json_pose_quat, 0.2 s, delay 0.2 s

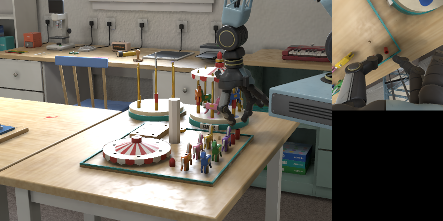R 422 47 86, -4 -10 -99, -26 -96 11, 26, tips 0 -26 176, 30 122 159, 0 24 178, -30 125 157. Base. Camera -646 1410 575, 70 -67 -26, -70 -72 -1
{"arm": {"position": [0.422, 0.047, 0.086], "rotation": [0.053, 0.990, -0.130, -0.011], "gripper": 0.026, "thumb": [0.000, -0.026, 0.176], "index": [0.030, 0.122, 0.159], "middle": [0.000, 0.024, 0.178], "ring": [-0.030, 0.125, 0.157]}, "base": [0.000, 0.000, 0.000]}

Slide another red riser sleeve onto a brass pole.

{"arm": {"position": [0.425, 0.046, 0.064], "index": [0.030, 0.126, 0.157]}}
